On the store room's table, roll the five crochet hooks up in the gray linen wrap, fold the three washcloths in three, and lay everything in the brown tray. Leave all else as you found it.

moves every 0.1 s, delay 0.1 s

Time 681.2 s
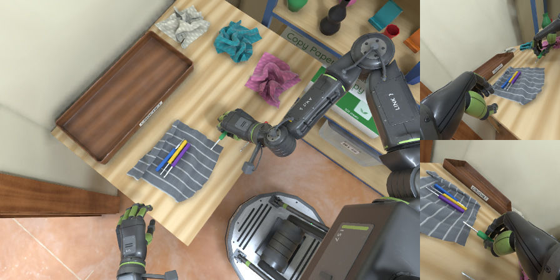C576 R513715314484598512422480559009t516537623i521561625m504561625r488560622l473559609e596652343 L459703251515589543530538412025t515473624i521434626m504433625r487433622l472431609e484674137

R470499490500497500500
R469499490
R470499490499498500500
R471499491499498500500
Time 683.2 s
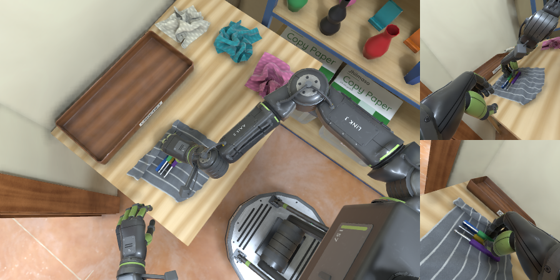C576 R472724299486598510417483553009t516537623i521561625m504561625r488560622l473559609e561658324 L459703251515589543530538412025t515473624i521434626m504433625r487433622l472431609e484674137

hold
Rt500505499i500496499r499500500
Rt500502500i500499500m500499500r499500500
Rt500499500i500501500m500501500r500501500l500501500
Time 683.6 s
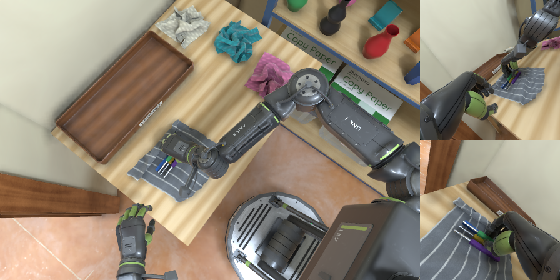C576 R472724299486598510417482553009t516537624i521561625m504561625r487560622l473559609e560658324 L459703251515589543530538412025t515473624i521434626m504433625r487433622l472431609e484674137

Rt500497500i500503500m500503500r501503500l500504500
Rt500497500i500504500m500504500r501504500
Rl500503500
Rt500496500i500501500r500503500l500506500
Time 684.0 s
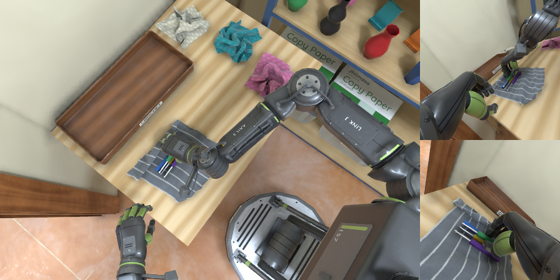C576 R472724299485598510417482553016t516534624i521565625m504564625r488563622l473562609e560658324 L459703251515589543530538412025t515473624i521434626m504433625r487433622l472431609e484674137

Rt500496500
Rt499496500
hold
R501498500
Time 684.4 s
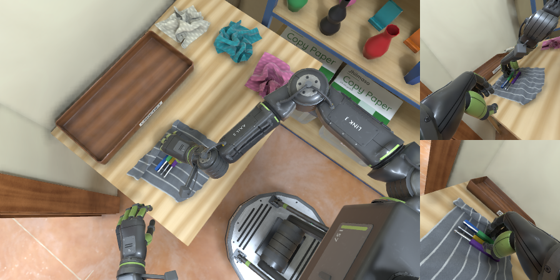C576 R472724299485598510417482553020t515530624i521565625m504565625r488565622l473568609e561658324 L459703251515589543530538412025t515473624i521434626m504433625r487433622l472431609e484674137

R502492500
R503485499t500499501e500489501
R508482498
R513483498
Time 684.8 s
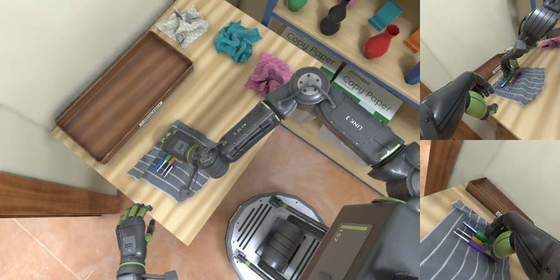C576 R473720298485598510417482553022t515529624i521565625m504565625r488566622l473568609e561655325 L459703251515589543530538412025t515473624i521434626m504433625r487433622l472431609e484674137

R520488501500502501500
R527492504500504501500
R532496507501504501500
R535497509501504501500e520497514
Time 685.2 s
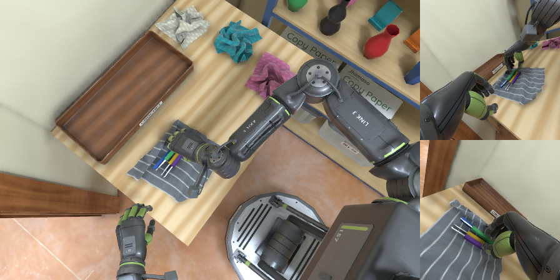C576 R482715299484598511419481556022t515528625i521565625m504565625r488566622l473568609e567653330 L459703251515589543530538412025t515473624i521434626m504433625r487433622l472431609e484674137

R537498510501505501500e521495514
R537497510500505501500
R538499511500505500500
R539499511500505500500
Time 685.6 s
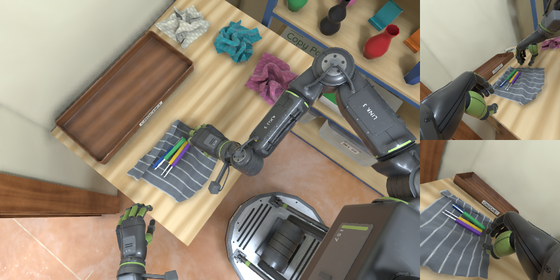C576 R495715303483598513423479560022t515528625i521565625m504565625r488566622l473568609e575652335 L459703251515589543530538412025t515473624i521434626m504433625r487433622l472431609e484674137

R539500510500504499500
R539500510499503498500e528497511
R538500509498503497500e529494511
R538501509497503496500i500501500r500501500
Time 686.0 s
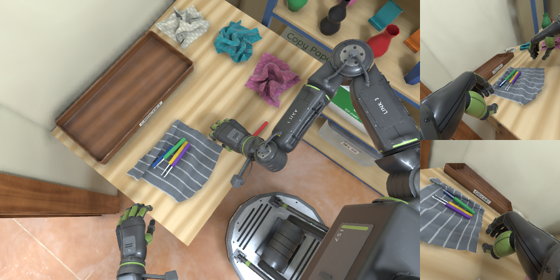C576 R511715307485598513427480565022t515528625i521565625m504565625r488566622l473568609e587652340 L459703251515589543530538412025t515473624i521434626m504433625r487433622l472431609e484674137

R536502508496503496500
R534502508496502496500
R532503509496502495500
R530504509496502496500
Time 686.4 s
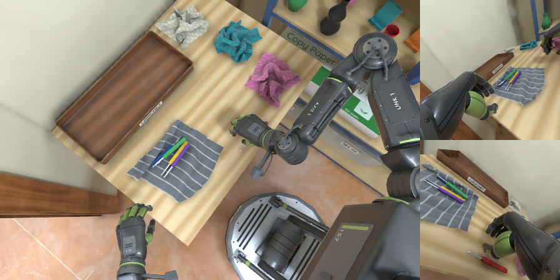C576 R529716311492599508429489569022t515528625i521566625m504565625r488566622l473568609e604652344 L459703251515589543530538412025t515473624i521434626m504433625r487433622l472431609e484674137

R525506510497501497500
R520508511498501497500e523498501
R513511509
R506512505
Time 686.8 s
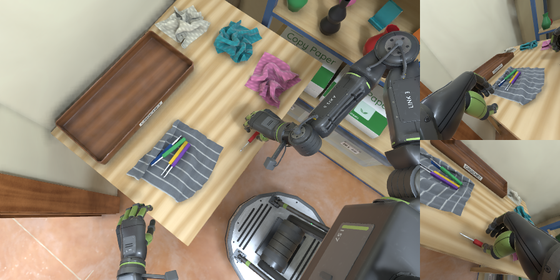C576 R538719315496600504429494571022t515528625i521566625m504565625r488566622l473568609e613652345 L459703251515589543530538412025t515473624i521434626m504433625r487433622l472431609e484674137

R502509502
hold
hold
hold
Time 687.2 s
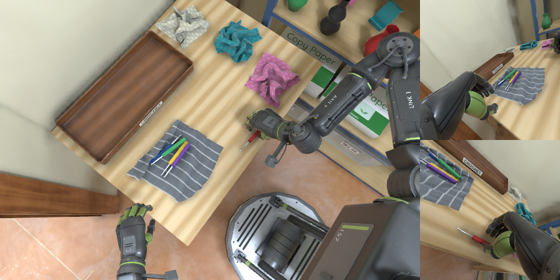C576 R539722317497600504430495571022t515528625i521566625m504565625r488566622l473568609e615653345 L459703251515589543530538412025t515473624i521434626m504433625r487433622l472431609e484674137

hold
hold
hold
hold
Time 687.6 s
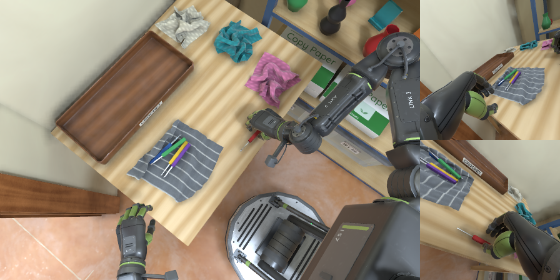C576 R539722316497600504430495571022t515528625i521566625m504565625r488566622l473568609e615653345 L459703251515589543530538412025t515473624i521434626m504433625r487433622l472431609e484674137

R501502500
R501505500
R501508499
R501509499
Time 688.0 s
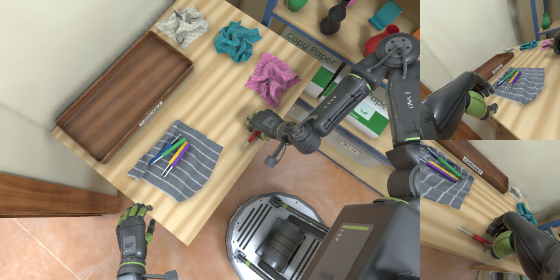C576 R539724316497600504430495571022t515528625i521566625m504565625r488566622l473568609e615654345 L459703251515589543530538412025t515473624i521434626m504433625r487433622l472431609e484674137

R501509500
R501507500
hold
hold
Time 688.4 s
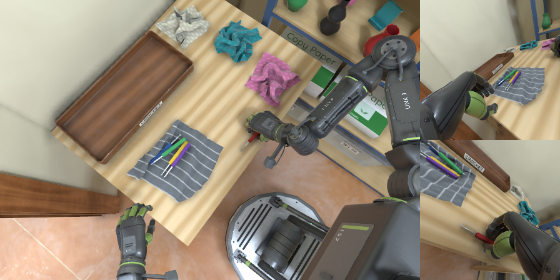C576 R539727316497600504430495571022t515528625i521566625m504565625r488566622l473568609e614656345 L459703251515589543530538412025t515473624i521434626m504433625r487433622l472431609e484674137

hold
Rt500504499i500499500m500499500r500497500l500498500
Rt501508498i500496499m500498499
Rt501510498r500495500l500496500
Rt501508498i500496499m500498499
hold
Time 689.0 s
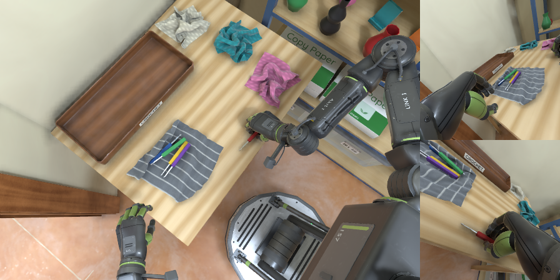C576 R539728316497600504430495571013t516535623i521563625m504564625r488563622l473565609e614656345 L459703251515589543530538412025t515473624i521434626m504433625r487433622l472431609e484674137

Rt499496501i500502501m500501501r500498500l500498500
Rt500499500i500499500m500501500
Rt500504499i500498499m500499500
Ri500496499r500498500l500499500
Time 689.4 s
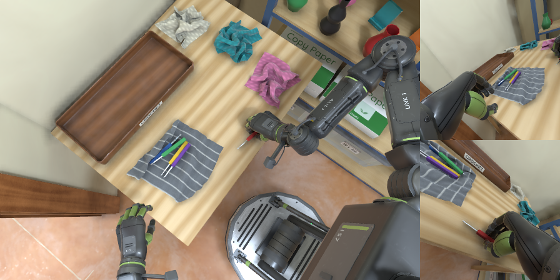C576 R539728316497600504430495571013t515535623i521563625m504564625r488561622l473563609e614656345 L459703251515589543530538412025t515473624i521434626m504433625r487433622l472431609e484674137

hold
hold
Rt500504499i500497499m500499500r500498499l499499500
hold
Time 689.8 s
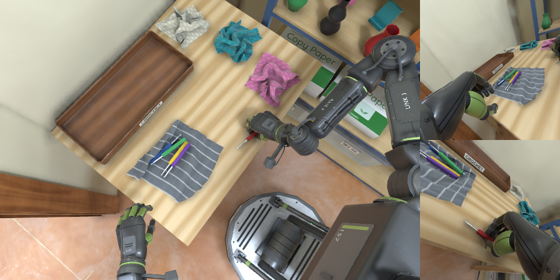C576 R539728316497600504430495571009t516538623i521562625m504562624r488560622l473562609e614656345 L459703251515589543530538412025t515473624i521434626m504433625r487433622l472431609e484674137

hold
Ri500497499l500499500
hold
Rt500505499
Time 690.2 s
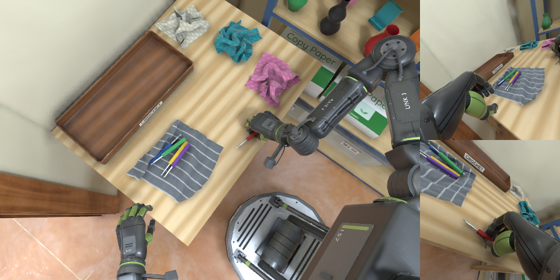C576 R539728316497600504430495571009t516538623i521562625m504561625r488559621l472561609e614656345 L459703251515589543530538412025t515473624i521434626m504433625r487433622l472431609e484674137

hold
Rm500499500
Ri499496500
Rl500499500
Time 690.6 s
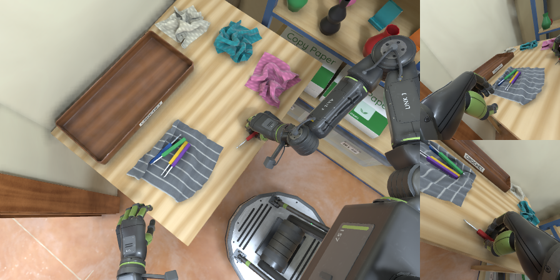C576 R539728316497600504430495571009t516538623i521562625m504561625r488559621l472560609e614656345 L459703251515589543530538412025t515473624i521434626m504433625r487433622l472431609e484674137

R501497500t500505498i500495499
R501491500t500506498m500498499
R500486500l500499500
R499482499m500498500
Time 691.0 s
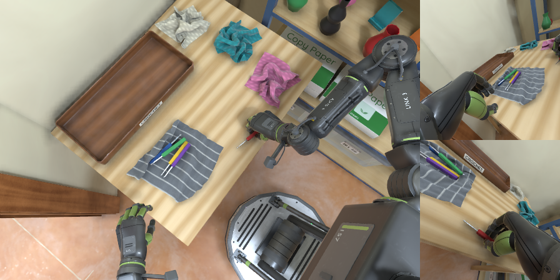C576 R539726316497600504430495571008t516538623i521561625m504561625r488559621l472559609e615655345 L459703251515589543530538412025t515473624i521434626m504433625r487433622l472431609e484674137

R495482498501499501500m500499500
R489484496503499503500e488491501
R483488494503499504500e479494499
R479490493504498504500
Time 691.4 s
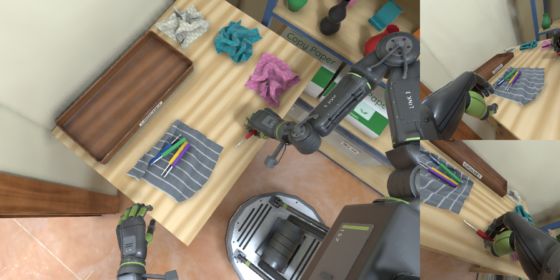C576 R536719315494600506429491570008t516537623i521561625m504560625r488559621l472559609e610652345 L459703251515589543530538412025t515473624i521434626m504433625r487433622l472431609e484674137

R476491492504498504500
R474493492504498504500
R473494492504498504500
R471495492503498504500
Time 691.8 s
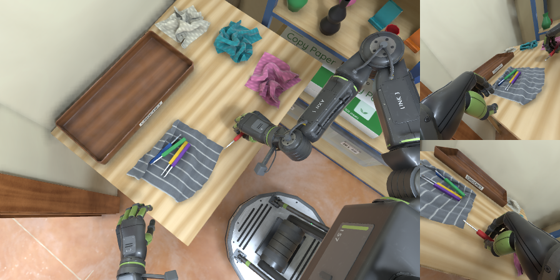C576 R526716313489599511428484568008t516537623i521561625m504560625r488559621l472559609e602652344 L459703251515589543530538412025t515473624i521434626m504433625r487433622l472431609e484674137

R471496491502498503500
R470497491e470497492
R469499492500499500500
R468499493499498499500t500507498r500500501
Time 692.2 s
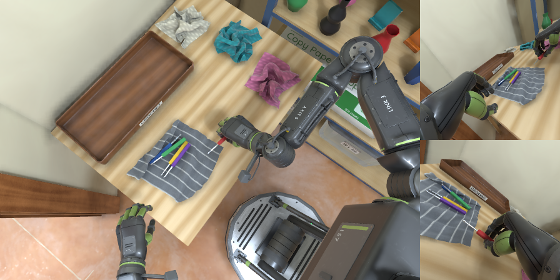C576 R513715309485598514427479565008t516537623i521561625m504560625r488559621l472559609e589652341 L459703251515589543530538412025t515473624i521434626m504433625r487433622l472431609e484674137

R468499494498498498500
R468498494498498498500
R469499494498498498500r500497499
R470499495498499498500
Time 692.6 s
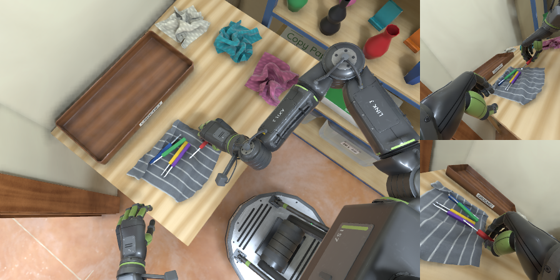C576 R499715307488599511425483564008t516538623i521561625m504561625r488560623l472559609e578652337 L459703251515589543530538412025t515473624i521434626m504433625r487433622l472431609e484674137

R470499495497499498500e476497486
R471499494497499498500e478496486
R472499494498499498500e478499485
R474500494498499498500e480502485
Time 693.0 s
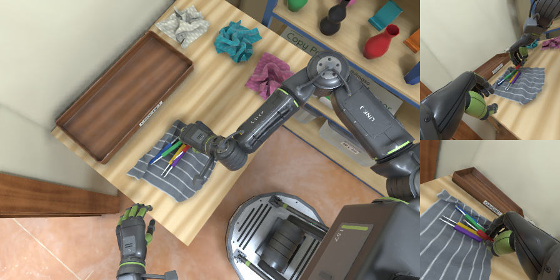C576 R484715304492599507423489563008t516538623i521561625m504561625r487558622l472559609e566651329 L459703251515589543530538412025t515473624i521434626m504433625r487433622l472431609e484674137

R477501494498499498500e481504485
R481503492
R486509493
R492513495
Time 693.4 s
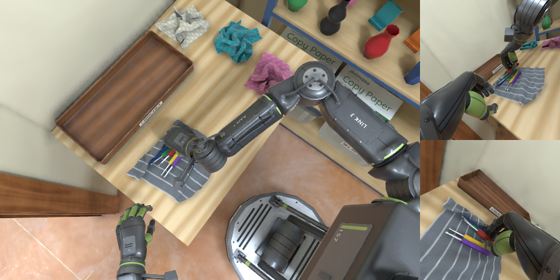C576 R474717300495600505422493562008t516538623i521561625m504561625r487558622l472559609e559653324 L459703251515589543530538412025t515473624i521434626m504433625r487433622l472431609e484674137

R497515497
R499514498
R500509499
R501504499
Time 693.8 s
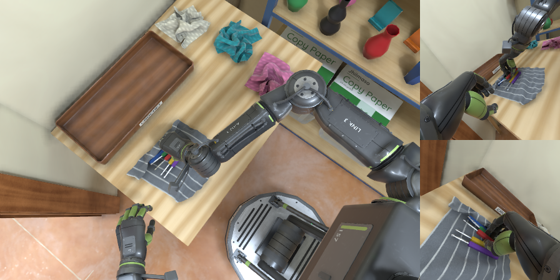C576 R472722299494600505422493562008t516538623i521561625m504560625r487558622l472559609e558657322 L459703251515589543530538412025t515473624i521434626m504433625r487433622l472431609e484674137

hold
hold
hold
hold
